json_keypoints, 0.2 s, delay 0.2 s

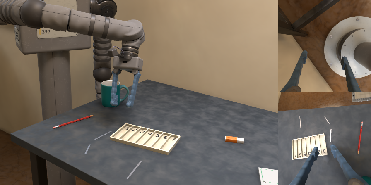R 590 83 952, 32 -31 -89, -80 -59 -8, 45. L 63 254 284, 12 0 -99, -32 -95 -4, 124. Camera 1563 -380 1393, -82 45 -35, 47 88 3
{"right": {"points": [551.5, 120.6, 1059.6, 616.1, 102.7, 954.9, 564.0, 64.2, 949.5]}, "left": {"points": [48.3, 254.1, 402.9, 40.3, 185.9, 281.0, 85.9, 322.4, 286.6]}}

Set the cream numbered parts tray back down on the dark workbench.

{"right": {"points": [519.2, 100.7, 1093.4, 583.1, 82.2, 988.4, 530.8, 43.8, 983.5]}}
